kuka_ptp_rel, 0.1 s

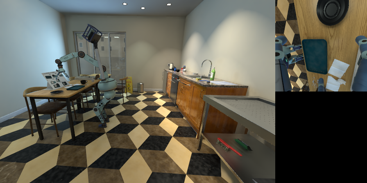R joints -21 39 68 8 76 52, 493 250 195, -25 11 -96, 80 -53 -27, 142, tips 0 -98 136, 85 49 136, -85 49 136. Torso joints 234. Base. Camera -691 1984 493, 2 -96 -27, -100 -3 2

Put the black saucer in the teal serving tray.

PTP_REL {A1 -2.65, A2 0.90, A3 -1.68, A4 -1.95, A5 -1.03, A6 3.22}
